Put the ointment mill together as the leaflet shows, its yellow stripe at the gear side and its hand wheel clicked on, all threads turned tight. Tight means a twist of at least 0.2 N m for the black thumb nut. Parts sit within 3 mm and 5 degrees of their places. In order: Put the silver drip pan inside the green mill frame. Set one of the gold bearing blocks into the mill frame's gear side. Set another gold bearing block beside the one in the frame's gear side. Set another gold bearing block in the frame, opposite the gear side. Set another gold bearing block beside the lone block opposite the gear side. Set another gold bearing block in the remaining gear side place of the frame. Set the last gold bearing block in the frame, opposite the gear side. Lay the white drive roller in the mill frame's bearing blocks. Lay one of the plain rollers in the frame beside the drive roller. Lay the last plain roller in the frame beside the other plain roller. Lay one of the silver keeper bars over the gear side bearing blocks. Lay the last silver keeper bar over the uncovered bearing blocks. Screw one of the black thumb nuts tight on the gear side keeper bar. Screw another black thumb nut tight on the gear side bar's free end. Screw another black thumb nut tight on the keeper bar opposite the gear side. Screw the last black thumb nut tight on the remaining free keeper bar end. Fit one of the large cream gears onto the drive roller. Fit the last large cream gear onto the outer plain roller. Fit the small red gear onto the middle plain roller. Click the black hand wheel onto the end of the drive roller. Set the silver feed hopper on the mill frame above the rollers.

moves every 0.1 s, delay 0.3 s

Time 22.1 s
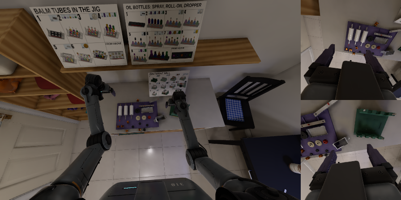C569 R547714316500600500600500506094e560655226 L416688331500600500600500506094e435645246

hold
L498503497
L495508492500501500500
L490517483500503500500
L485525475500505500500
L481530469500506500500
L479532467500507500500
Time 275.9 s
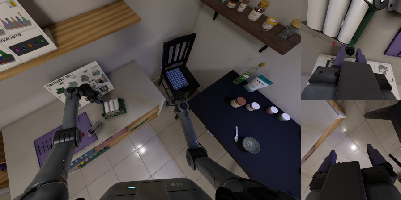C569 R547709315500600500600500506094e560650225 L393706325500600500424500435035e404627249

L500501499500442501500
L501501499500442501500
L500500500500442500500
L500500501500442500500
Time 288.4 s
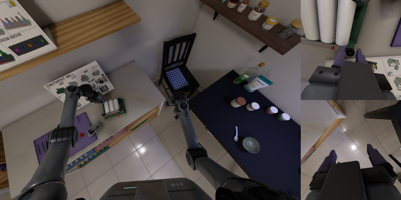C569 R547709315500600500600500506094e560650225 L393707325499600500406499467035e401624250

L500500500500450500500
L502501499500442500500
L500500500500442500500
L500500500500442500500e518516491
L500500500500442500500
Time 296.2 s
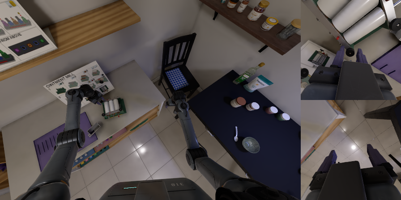C569 R547709315500600500600500506094e560650225 L393707324500600500453500412039e406629247

hold
L500496500
L500489499
L498484495500499500500
L493483488500497500500
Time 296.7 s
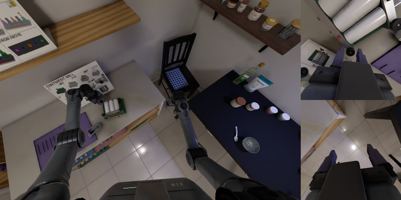C569 R547709315500600500600500506094e560650225 L393707325499600500453500412039e406629247

L486487476500493500504e511515487
L479494463500489500500e522523480
L475500453499487500500e530526477
L472503449499486500500e533524476
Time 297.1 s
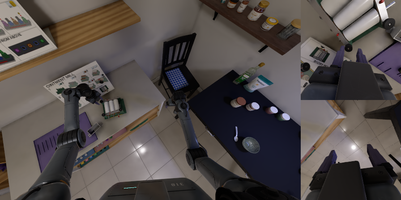C569 R547709315500600500600500506094e560650225 L391701322499600500455500411039e406630246

L471505448499486500500e529521473
L471506448499486500500e522518470
L471507448499486500500e514514471
L472508449500486500500
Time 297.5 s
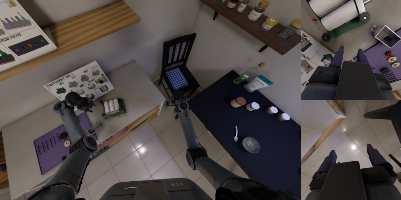C569 R547709315500600500600500506094e560650225 L381699304500600501472500404043e418641237

L472509450500486500500
L472509451500487500500
L471509451500487501500
L471508451499486501500
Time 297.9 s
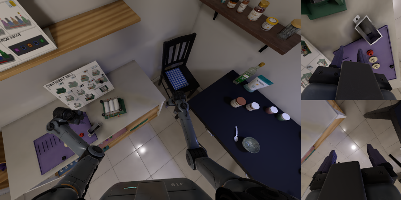C569 R547709315500600500600500506094e560650225 L368702281500600500493500400043e425647225

L471508450499486500500
L472509451500486500500
L472509451500486500500
L472509450500486500500
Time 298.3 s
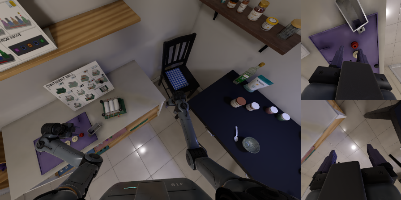C569 R547709314500600500600500506094e560650225 L355706260500600500514500401043e423649216

L472508451500486500500
L472509451500486500500
L474508454500487501500
L477507459500489501500
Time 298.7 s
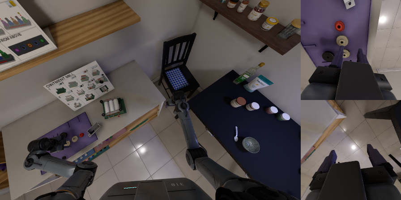C569 R547709315500600500600500506094e560650225 L343710238500600500535500406043e417648207

L484509471500492500500
L492511486
L497509495499499500500
L500505499
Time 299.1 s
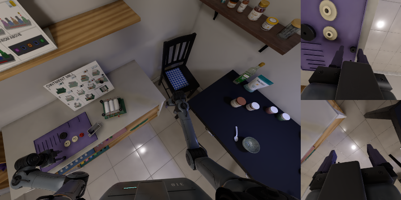C569 R547709314500600500600500506094e560650225 L332714218500600500552500415043e410646197

hold
L500500500
hold
L500504500
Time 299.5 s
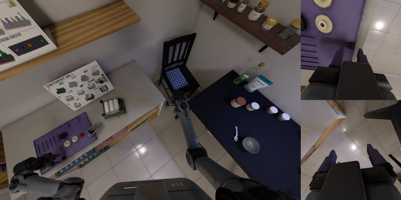C569 R547709315500600500600500506094e560650225 L329717214500600500555499417043e407645193

L500510500
L500515500
L500517500
L500516500
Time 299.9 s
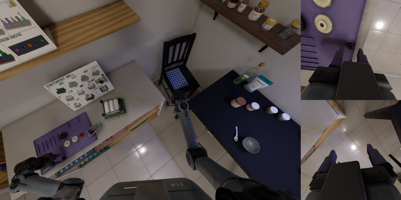C569 R547709315500600500600500506094e560650225 L329719214500600500555499417043e407645192

L500513500
L500509500
hold
hold
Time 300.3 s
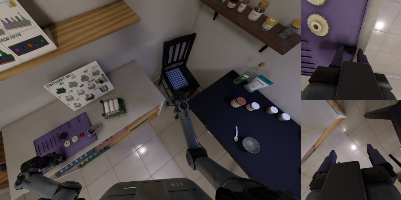C569 R547709315500600500600500506094e560650225 L329726214500600500555499417043e405643189

L500500500501499500460
L500500500501499500460
L500500500500500500460
hold
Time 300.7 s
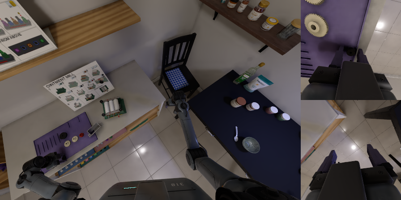C569 R547709315500600500600500506094e560650225 L329727214500600500555500417043e405643188

L500500501500500500471
hold
hold
L500500500
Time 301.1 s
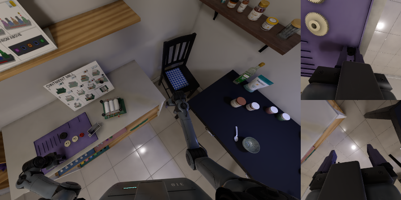C569 R547709315500600500600500506094e560650225 L329727214500600500556500417024e405643188

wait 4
L500492500
L501484501
L505480507500495500500
L512480515500489500500
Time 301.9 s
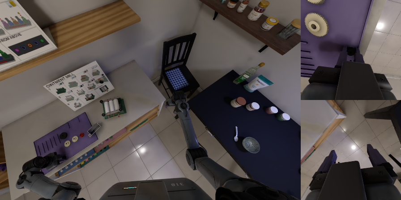C569 R547709315500600500600500506094e560650225 L329727214500600500556500417024e405643189

L523483528500480500500
L531486538499472500500
L535488544499468500500
L536487545500467500500
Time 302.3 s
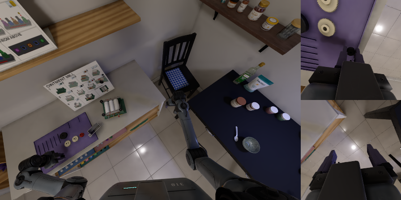C569 R547709315500600500600500506094e560650225 L333718218500600500565501424024e410646193

L535486545501468500500
L535486545500468499500
L535487545500467499500
L535487544500467500500
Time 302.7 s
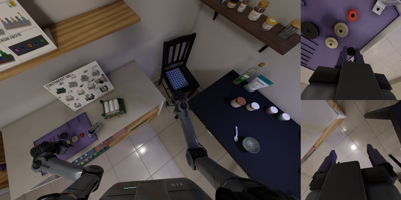C569 R547709315500600500600500506094e560650225 L348712237499600500593501464024e426651204

L536487544500467500500
L536486544501467500500
L535486544501468500500
L535487544500468500500
